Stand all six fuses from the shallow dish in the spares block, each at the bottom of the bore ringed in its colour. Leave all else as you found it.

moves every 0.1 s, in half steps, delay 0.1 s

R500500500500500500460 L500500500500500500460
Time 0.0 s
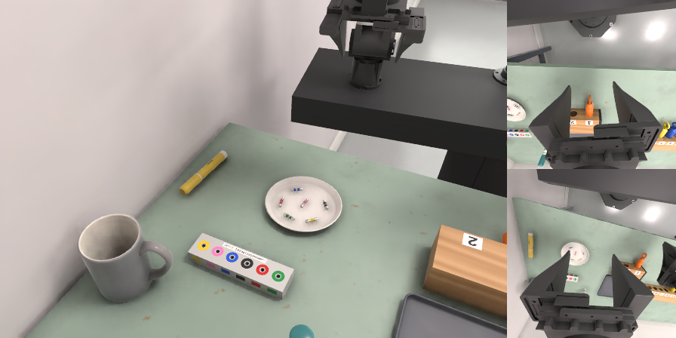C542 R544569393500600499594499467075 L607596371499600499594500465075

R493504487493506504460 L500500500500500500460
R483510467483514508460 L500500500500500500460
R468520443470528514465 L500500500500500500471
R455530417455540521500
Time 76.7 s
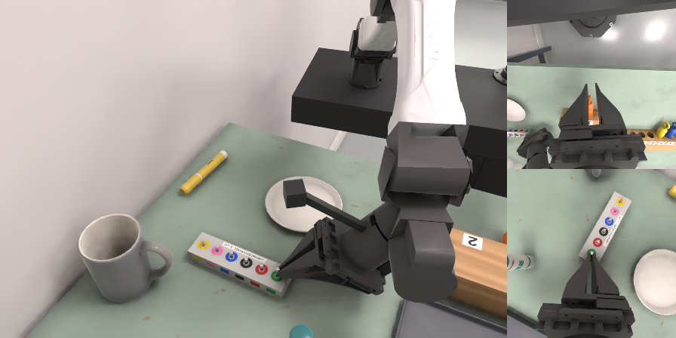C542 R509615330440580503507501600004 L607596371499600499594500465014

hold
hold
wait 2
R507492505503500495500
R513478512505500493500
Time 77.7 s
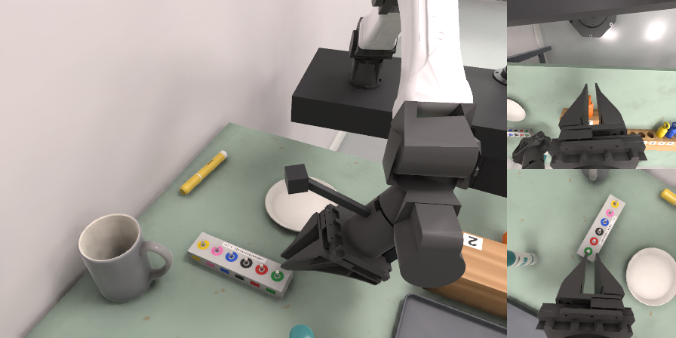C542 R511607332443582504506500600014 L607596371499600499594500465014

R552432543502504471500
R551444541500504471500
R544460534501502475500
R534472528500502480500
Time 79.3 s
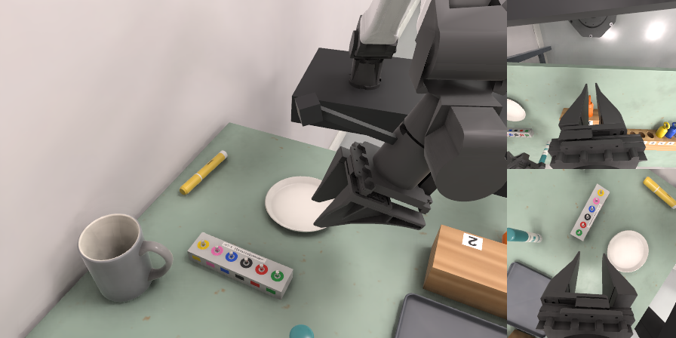C542 R520594338457590502506500600040 L607596371499600499594500465014

hold
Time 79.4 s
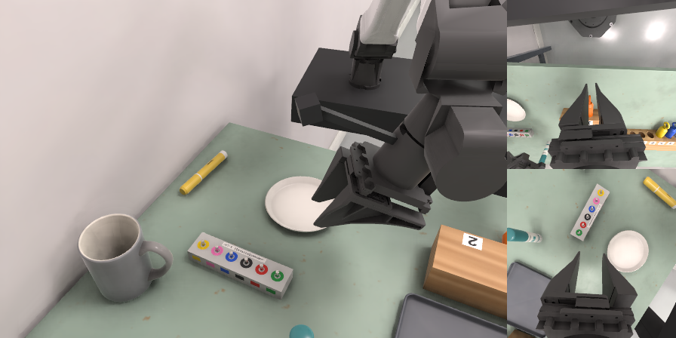C542 R520594338457590502506500600040 L607596371499600499594500465014

hold
hold
hold
hold
hold
hold
hold
hold
hold
hold
hold
hold
hold
hold
hold
hold
hold
hold
hold
hold
hold
hold
hold
hold
hold
hold
hold
hold
hold
hold
hold
hold
hold
hold
hold
hold
hold
hold
hold
hold
hold
hold
hold
hold
hold
hold
hold
hold
hold
hold
hold
hold
hold
R503498504
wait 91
done
